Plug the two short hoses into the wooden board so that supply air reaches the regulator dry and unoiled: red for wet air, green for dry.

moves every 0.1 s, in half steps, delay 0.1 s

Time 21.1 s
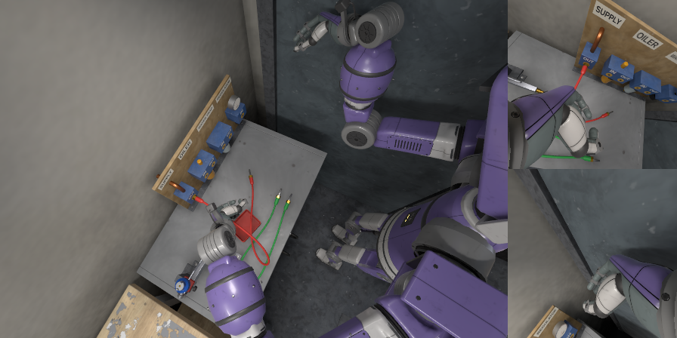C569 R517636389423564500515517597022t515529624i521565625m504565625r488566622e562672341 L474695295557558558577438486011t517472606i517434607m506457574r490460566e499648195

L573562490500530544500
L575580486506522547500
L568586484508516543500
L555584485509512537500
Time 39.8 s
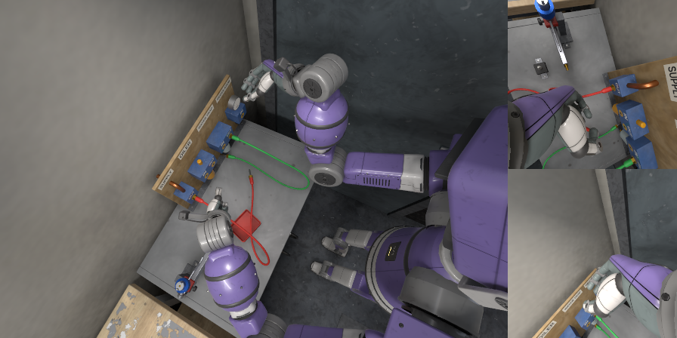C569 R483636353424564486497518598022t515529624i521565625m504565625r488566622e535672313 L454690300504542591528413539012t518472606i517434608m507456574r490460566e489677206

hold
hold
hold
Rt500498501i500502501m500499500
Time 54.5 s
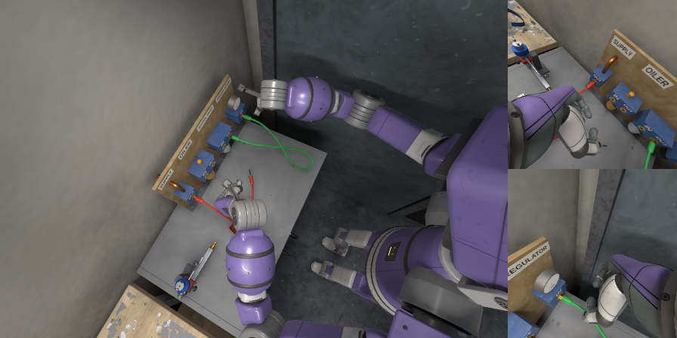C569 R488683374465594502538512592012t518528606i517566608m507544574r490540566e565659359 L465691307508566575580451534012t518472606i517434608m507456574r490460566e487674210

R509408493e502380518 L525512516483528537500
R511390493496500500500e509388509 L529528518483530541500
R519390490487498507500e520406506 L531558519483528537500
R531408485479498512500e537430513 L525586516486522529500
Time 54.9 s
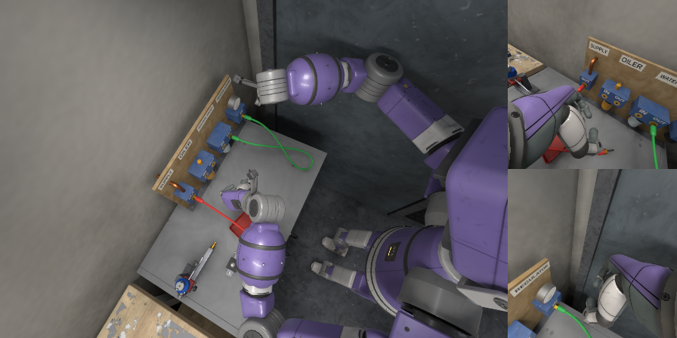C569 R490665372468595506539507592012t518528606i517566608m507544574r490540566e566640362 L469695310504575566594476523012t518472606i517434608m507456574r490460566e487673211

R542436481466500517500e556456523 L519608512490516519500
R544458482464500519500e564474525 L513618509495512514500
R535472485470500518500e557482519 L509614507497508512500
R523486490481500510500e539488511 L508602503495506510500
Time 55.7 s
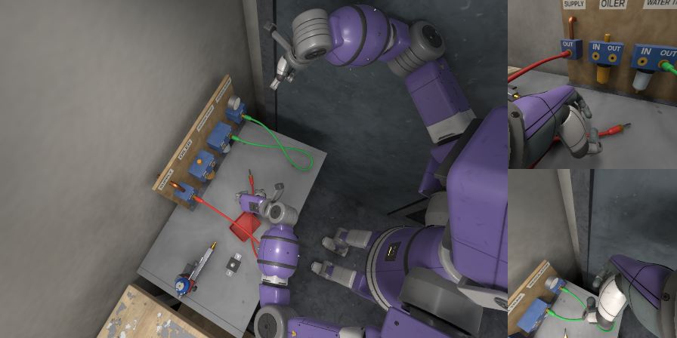C569 R501647366453586480535539585012t518528606i517566608m507544574r490540566e582627367 L475735313497582558600500506012t518472606i517434608m507456574r490460566e496689212

hold
hold
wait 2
R498502500
hold
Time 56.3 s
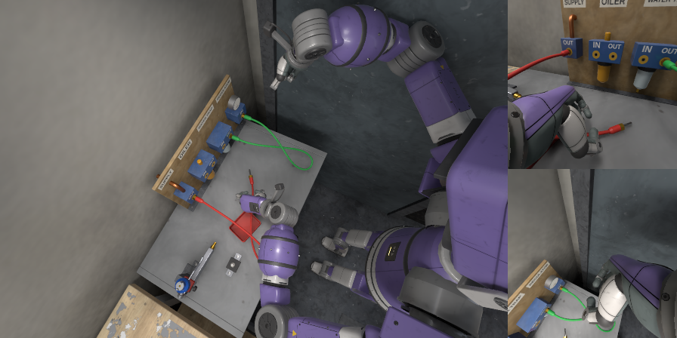C569 R501647366453586480535539585012t518528606i517566608m507544574r490540566e582627367 L475735313496582557600500507012t518472606i517434608m507456574r490460566e496689212

R498500500
hold
hold
L501512516496498500500
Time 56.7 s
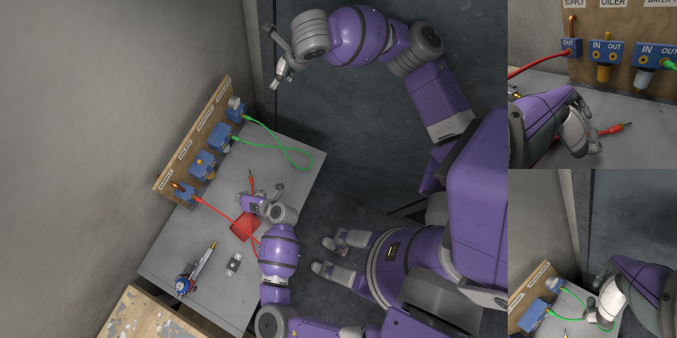C569 R501647366453586479535539585012t518528606i517566608m507544574r490540566e582627367 L475735313496582557600500507012t518472606i517434608m507456574r490460566e496689212

L499524534494494499500e508502547
L499530540494492499500
L499530536494492499500
R500502500498500500500 L500532522
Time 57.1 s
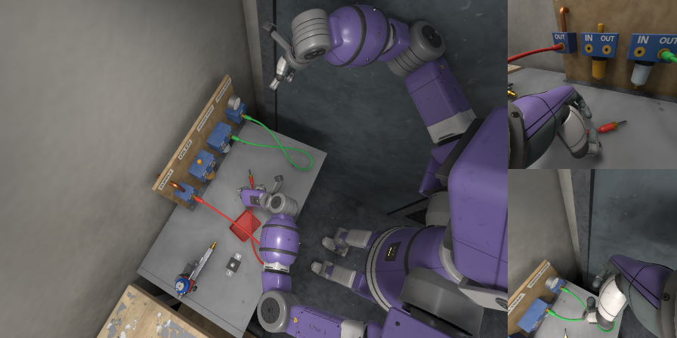C569 R501647366453586480535539585012t518528606i517566608m507544574r490540566e582627367 L475741320494584553599500511012t518472606i517434608m507456574r490460566e499690223

L499526512t500498500i500503500
L500526504t500496500i501505500
L500524500t500496500
L500516498t500497500i501505500
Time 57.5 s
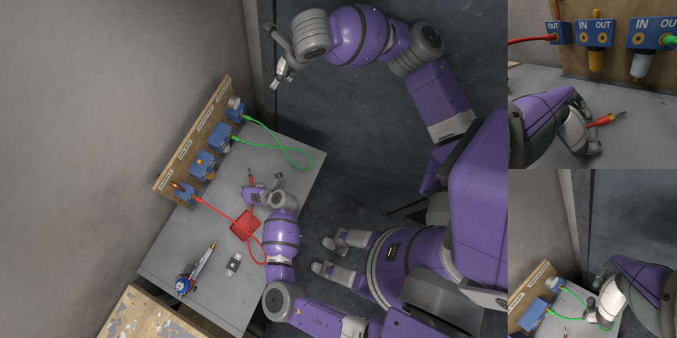C569 R501647366453586479535540585012t518528606i517566608m507544574r490540566e582627367 L474746322494585553599500512007t518469606i518438608m507456574r490460566e501692225

L500506500t500498500i500505500
Lt500498500i500505500
L500504500500500500500t500497500i500505500
Lt500497500i501505500
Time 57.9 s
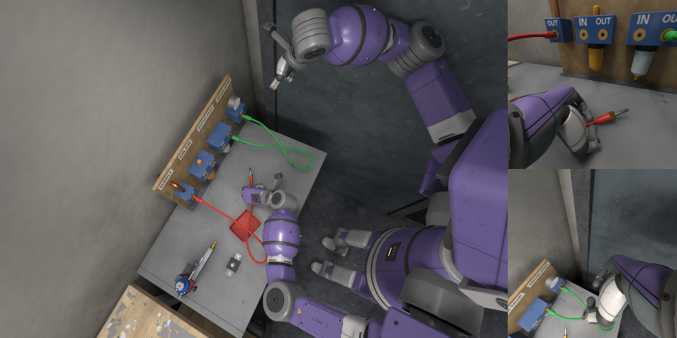C569 R501647366453586479535540585012t518528606i517566608m507544574r490540566e582627367 L474747322493585553599500512001t518466606i519444608m507456574r490460565e501692226

Lt500497500i501505500
Lt500497500i501505499
Lt500496500i501505499
Li500501500
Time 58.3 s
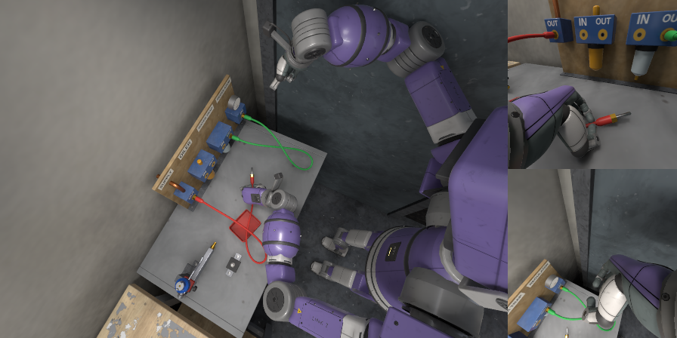C569 R501647366453586479535540585012t518528606i517566608m507544574r490540566e582627367 L474746322493585553599500512000t518464607i519447609m507456574r490460566e501692226

Lt501490494i502510493m500500499r500499500
Lt503478484i505522482m500500497r500499498
L500492500t505469473i508529471r500500497
L502476500t505468472i508529470m500500497r500500497
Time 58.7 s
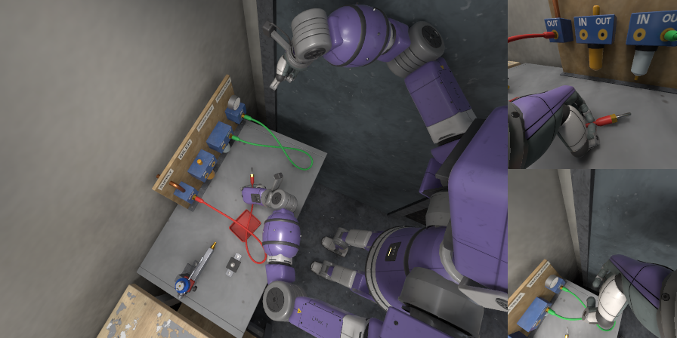C569 R501648366453586479535540585012t518528606i517566608m507544574r490540566e582627367 L475746322494585552599500512000t518463606i519447608m507456572r490459564e501692225

L500460500500500498500t505470475i508528473m500500497r500500497e484482497
L498456498500498496500t504474480i507526478m500500497r500500497e482480497
L498444498502496494500t504477483i506524481m500500497r500500497e482480495
L498436498505496492500t503481487i505521485m500500497e482478495
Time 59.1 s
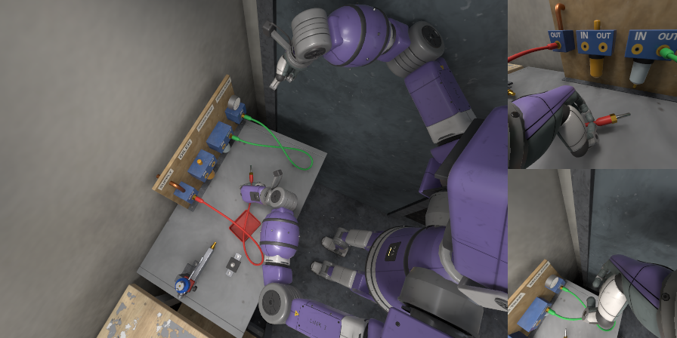C569 R501647366453586479535540585012t518528606i517566608m507544574r490540566e582627367 L475736322495585553599497514000t518462607i519446609m507456568r490459560e498689224

L498440498502496494500t502483489i504519487m500500497r500499497e484478497
L498454498502496494500m500500497
L500474500t502482488i504519486m500500497r500499497
Lm500500497r500499498
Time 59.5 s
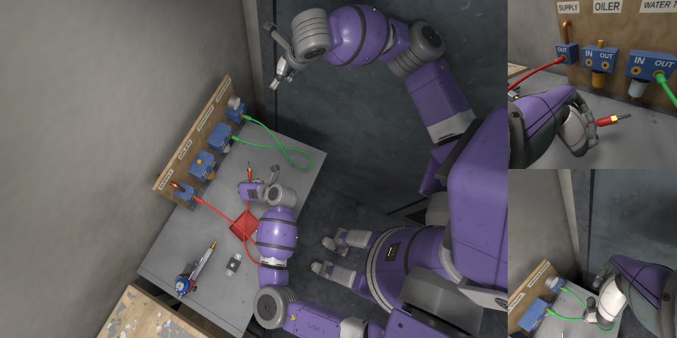C569 R501647366453586479535540585012t518528606i517566608m507544574r490540566e582627367 L474726321497584555598493516000t518463607i519447609m507456565r490458557e495685224

Lm500499498r500499499
hold
Lr500499500
hold
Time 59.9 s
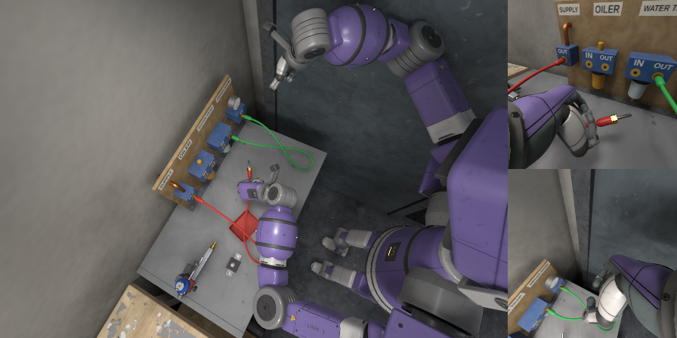C569 R501647366453586479535540585012t518528606i517566608m507544574r490540566e582627367 L474726321497584555598493516000t518463607i519447609m507455562r490457556e495685224

hold
hold
hold
hold
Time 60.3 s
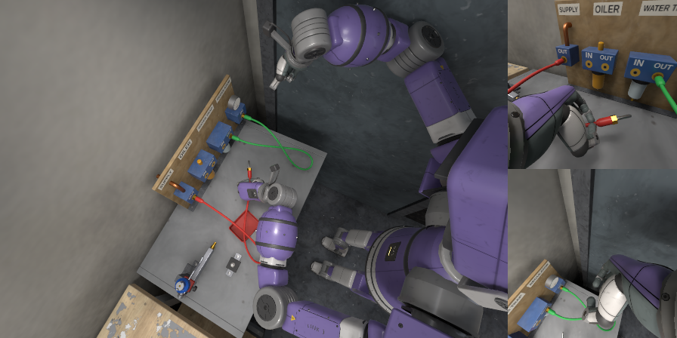C569 R501647366453586479535540585012t518528606i517566608m507544574r490540566e582627367 L474726321497584555598493516000t518463607i519447609m507455562r490457556e495685224

hold
hold
hold
hold
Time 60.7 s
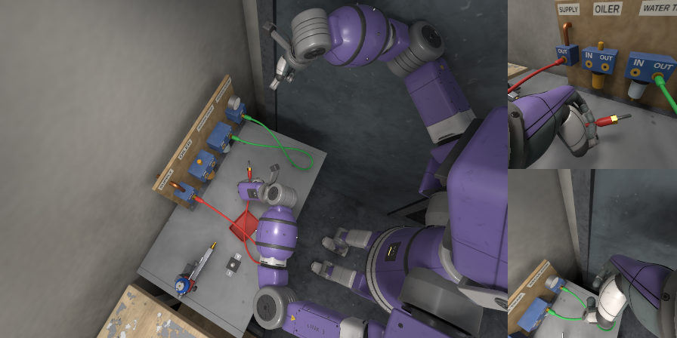C569 R501647366453586479535540585012t518528606i517566608m507544574r490540566e582627367 L474726321497584555598493516000t518463607i519447609m507455562r490457556e495685224

hold
hold
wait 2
L500486500503494492500
L500470498505488482500
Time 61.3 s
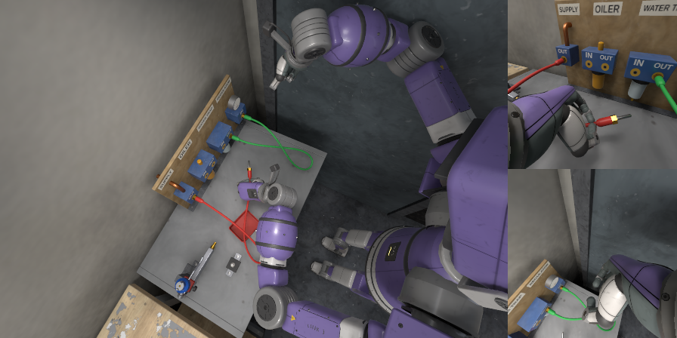C569 R501647366453586479535540585012t518528606i517566608m507544574r490540566e582627367 L474726321497584555598492517000t518463607i519447609m507455562r490457556e495685224

L498458498508486477500
L498452496510482473500
L498450498512480471500e492484501
L500454500512482471500
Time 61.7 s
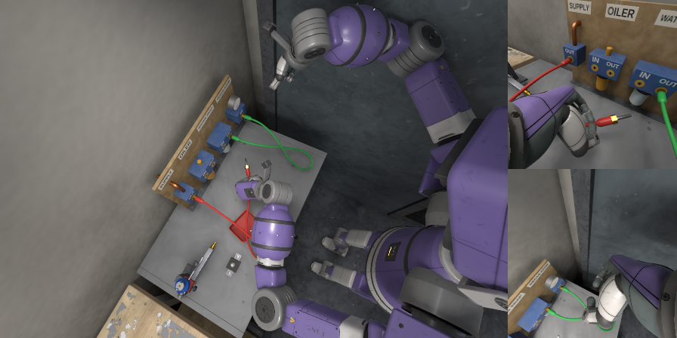C569 R501647366453586479535540585012t518528606i517566608m507544574r490540566e582627367 L474716321505579561592473527000t518463607i519447609m507455562r490457556e494683224

L502460502510480471500
L506470504510478471500
L507476511512476475500
L511486513514474481500
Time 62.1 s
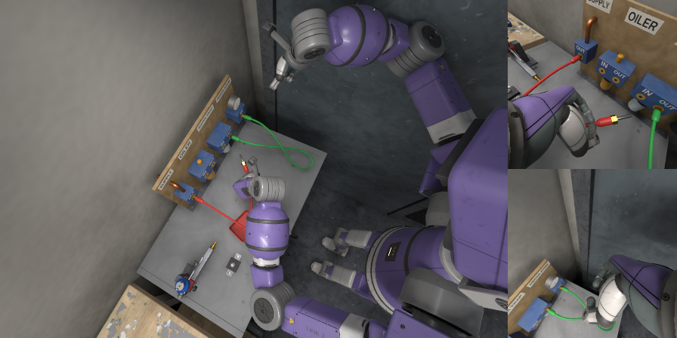C569 R501647366453586479535540585012t518528606i517566608m507544574r490540566e582627367 L475707322511572569579451538000t518463607i519447609m507455562r490457556e494682227

L513494517514472481500
L512498519514472481500
L512502521514472481500
L510504523514472481500
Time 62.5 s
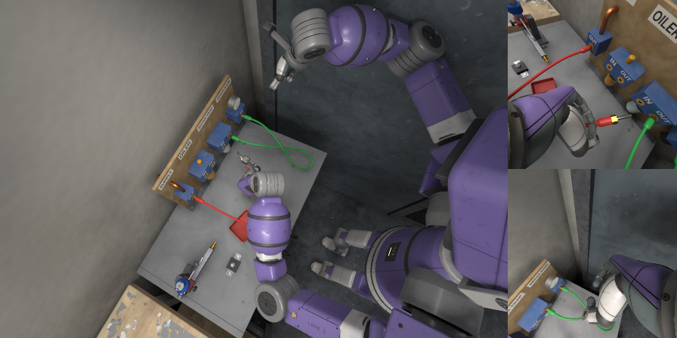C569 R501647366453586479535540585012t518528606i517566608m507544574r490540566e582627367 L478706326506562578561436546000t518463607i519447609m507455562r490457556e498686232

L506506523512474479500e512508521
L504510524512478473500
L498510526512482471500
L494512526512484471500
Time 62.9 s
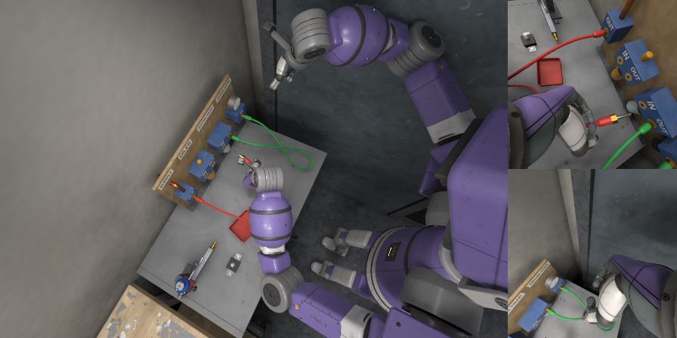C569 R501647366453586479535540585012t518528606i517566608m507544574r490540566e582627367 L479707332502554584539422549000t518463607i519447609m507455562r490457556e501687236

L494514526512484471500
L494514526514484471500
L494512520510488477500
L495508514507492483500
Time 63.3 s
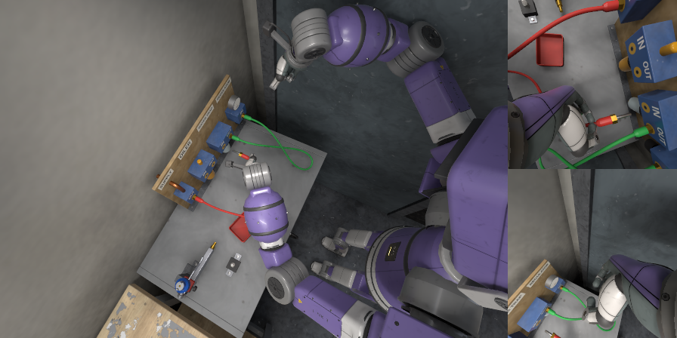C569 R501647366453586479535540585012t518528606i517566608m507544574r490540566e582627367 L477710338503545589516412545000t518463607i519447609m507455562r490457556e504689240

L498502506505496492500
hold
L500500500
Lt503479485i505521483
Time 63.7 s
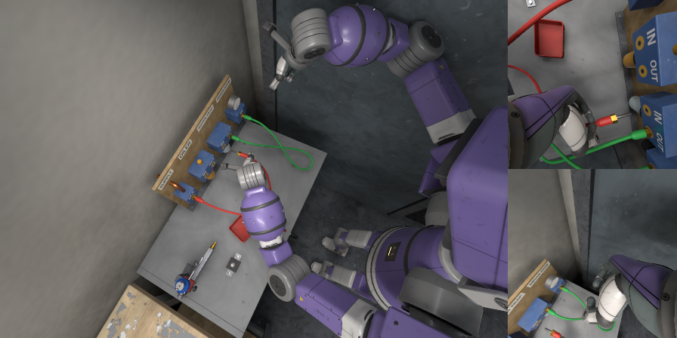C569 R501647366453586479535540585012t518528606i517566608m507544574r490540566e582627367 L477711339503543590509410543000t518463607i519447609m507455562r490457556e505689241

Lt504476482i506523480
Lt504473479i506526477
Lt505471476i507528474
Lt505469473i508529470
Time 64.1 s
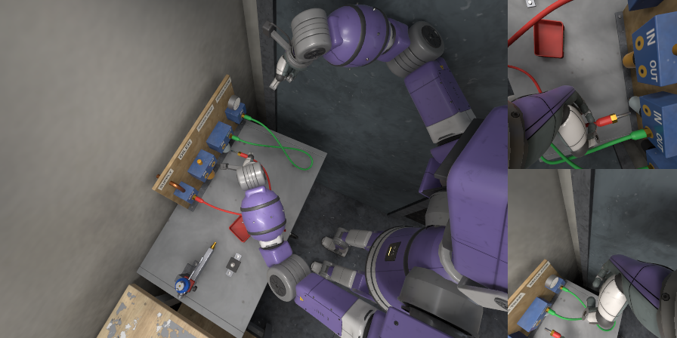C569 R501647366453586479535540585012t518528606i517566608m507544574r490540566e582627367 L477711339503543590510410543000t518463607i519447609m507455562r490457556e505689241

Lt506468471i509530468
hold
hold
hold
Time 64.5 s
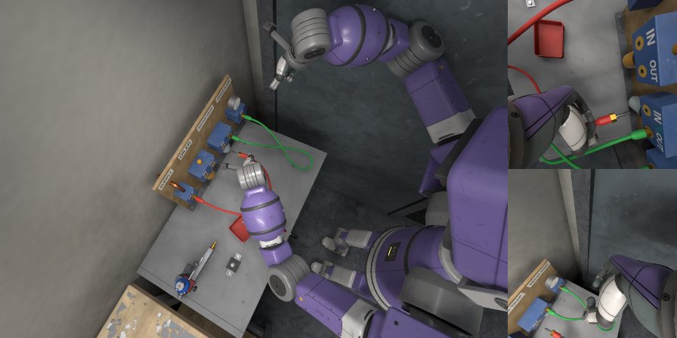C569 R501647366453586479535540585012t518528606i517566608m507544574r490540566e582627367 L477711339503543590510410543000t517460607i519445609m507455562r490457556e505689241

hold
hold
hold
L489500509
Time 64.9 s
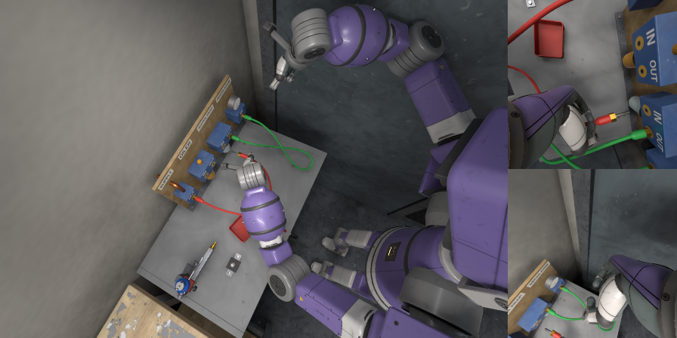C569 R501647366453586479535540585012t518528606i517566608m507544574r490540566e582627367 L477711339503543590510410543000t517460606i519445609m507455562r490457556e505689241

L478498518
L476498520t506471473i509532470
L477500514t505473477i508530474
L479500510t504476481i507527478m500499498r500499498
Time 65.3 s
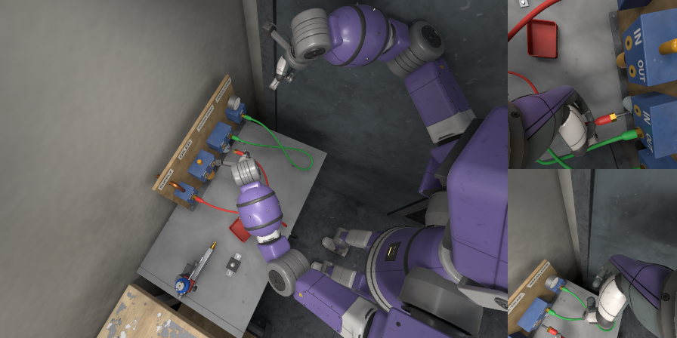C569 R501647366453586479535540585012t518528606i517566608m507544574r490540566e582627367 L472711342503543590510410543000t517460607i519445609m507455562r490457556e504685245

L479500508t504480484i506524482
L479500506500502500500t503483488i505521486
L480502504502506502500t502484489i504520487m500500501
L482502504502506504500m500501501r500501500
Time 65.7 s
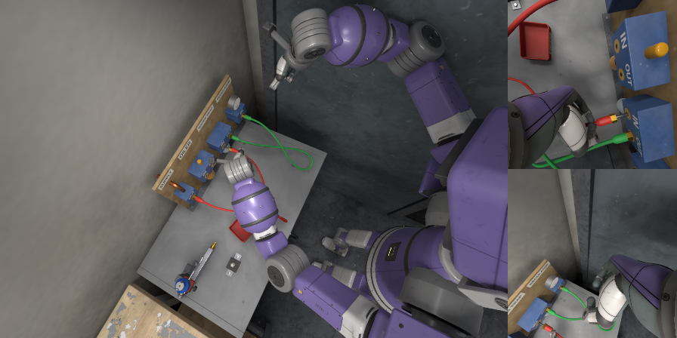C569 R501647366453586479535540585012t518528606i517566608m507544574r490540566e582627367 L468711344505543590511410542000t517462607i519446609m507454561r490456554e503682247

L482502504502506504500r500501501
L479500510t503479485i505522483m500501501e491476509
L477502514500500500500t504476482i506524480e491470513
L473500514t504474479i506526476e493470515
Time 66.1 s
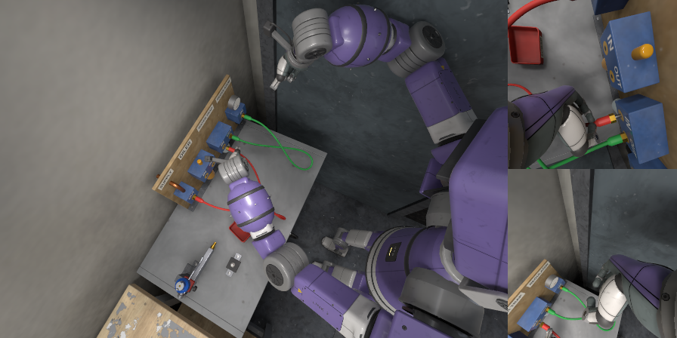C569 R501647366453585479534540585012t518528606i517566608m507544574r490540566e582627367 L465711345508542590514410541000t517462607i519446609m507455562r490457555e502678249

L471500514t505471476i507528473e495470518
L473502514t506469473i509530470
Lt506468472i509531469
hold
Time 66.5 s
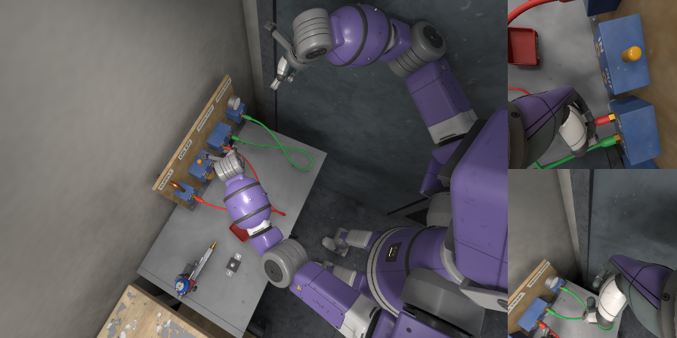C569 R501647366453585479534540585012t518528606i517566608m507544574r490540566e582627367 L463711347507542590514410541000t517460606i519445608m507455562r490457556e501675251

hold
hold
hold
L494504499
L500504496
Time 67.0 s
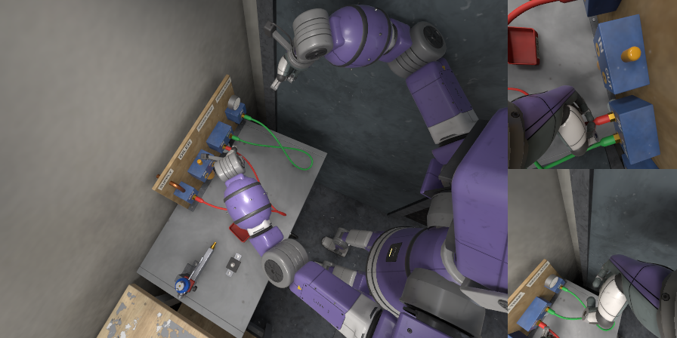C569 R501647366453585479534540585012t518528606i517566608m507544574r490540566e582627367 L463710347507542590514410541000t517460606i519444608m507455562r490457556e501675250

L502504496
R498500500
hold
hold
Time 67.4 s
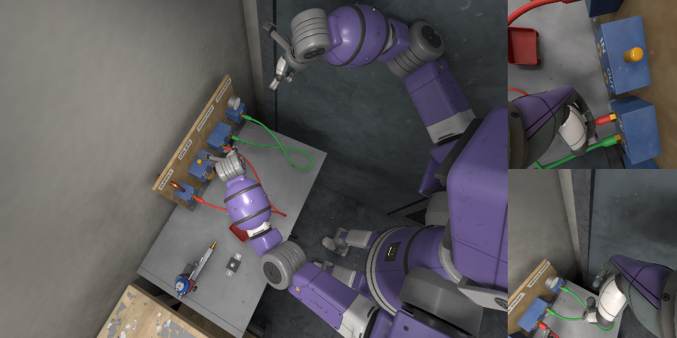C569 R501647366453586479535540585012t518528606i517566608m507544574r490540566e582627367 L463710346507542590514410541000t517460606i519444608m507455562r490457556e501676249

L502504498
hold
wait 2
L500504496t505473476i508530473m500500501r500500501
Lt503486488i504517487m500501505r500502504
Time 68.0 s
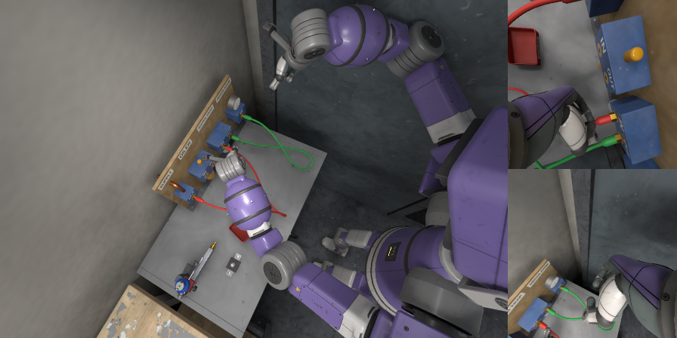C569 R501647366453586479535540585012t518528606i517566608m507544574r490540566e582627367 L463710346507542590514410541000t517460606i518444608m507455562r490457556e501676249

Lt500504498i500498497m499502508r500502508
L500502498t500511501i499490499m499500506r500500507
Lt500512502i499488500m500500504r500501507
Li499491501m500500502r500501506
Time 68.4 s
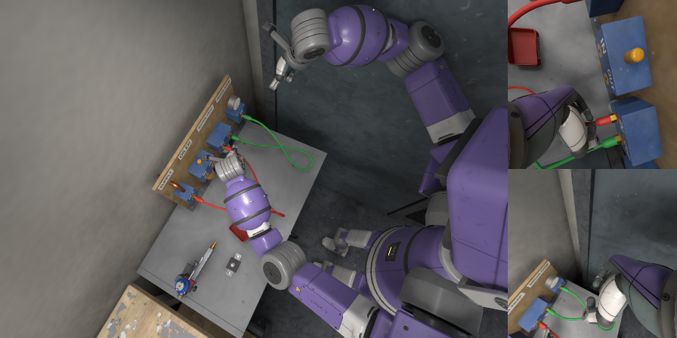C569 R500647366453586479535540585012t518528606i517566608m507544574r490540566e582627367 L463711346507542590514410541008t517469607i518436607m506456570r490459564e501676249

L500500496t500503500i499498501m500500504r500501505
L499484484500504504500t500500499i500501500
L499466470499506506500t500499499
L502456456499508508500
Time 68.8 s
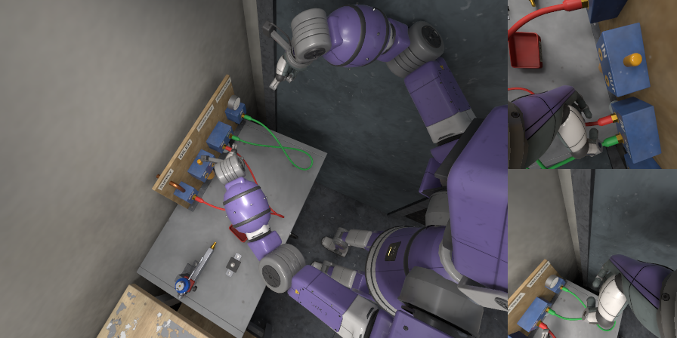C569 R501647366453586479535540585012t518528606i517566608m507544574r490540566e582627367 L463707342508543590517410541012t517472606i518434608m506456574r490460569e499677245

L508454451499510510500r500500498
L523452440499514512500
L536452433501516514500r500500498e480514430
L544452429501516514500
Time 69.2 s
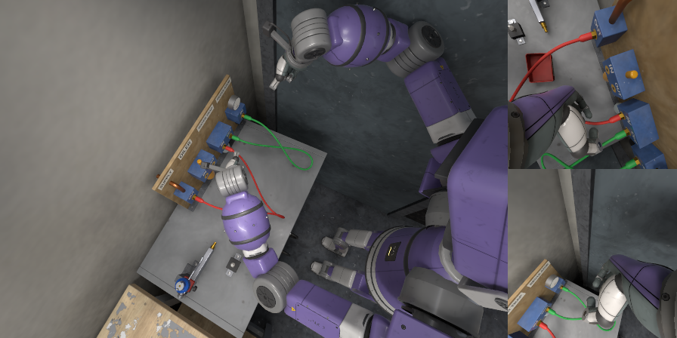C569 R501647366453585479534540585012t518528606i517566608m507544574r490540566e582627367 L468696329512544589529413539011t517472606i518434608m506456574r490460567e495680232

L546454430499518514500
L537464443499514512500
L525474460499510508500
L514486479
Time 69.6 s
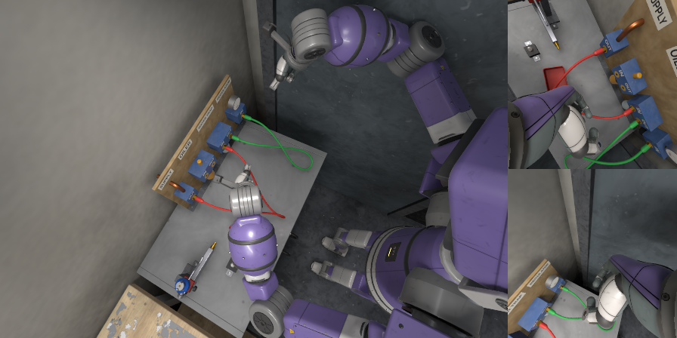C569 R501647366453586479534540585012t518528606i517566608m507544574r490540566e582627367 L475689317516545588540416536011t517472606i518434608m506456574r490460566e493682222

L504496494
L502500502500502500500
L500500502
hold
